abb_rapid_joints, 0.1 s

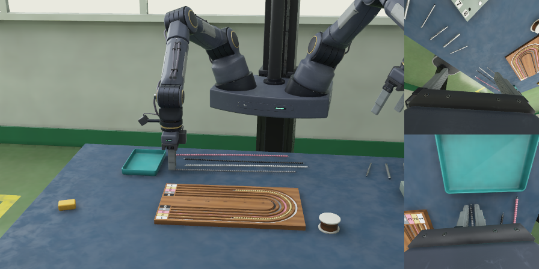R joints 2 66 0 60 -24 56 89, 625 -206 839, 0 0 -100, -97 -23 0, 13. L joints 20 37 -10 60 5 87 26, 511 408 1046, -7 -36 -93, 82 -56 16, 110. Torso joints 560. Camera 1914 296 1494, -89 -28 -37, -30 96 -1
T_ROB_R: MoveAbsJ [1.9,65.8,-0.4,59.7,-24.1,56.1,88.7], vmax, fine, tool0;
T_ROB_R: g_MoveTo 12.8;
T_ROB_L: MoveAbsJ [20.1,37.1,-10.1,60.0,5.3,87.2,25.9], vmax, fine, tool0;
T_ROB_L: g_MoveTo 110.0;
Set_torso [560.1];

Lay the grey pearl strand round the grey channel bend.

T_ROB_R: MoveAbsJ [2.0,66.5,-0.6,59.7,-24.2,55.3,88.8], vmax, fine, tool0;
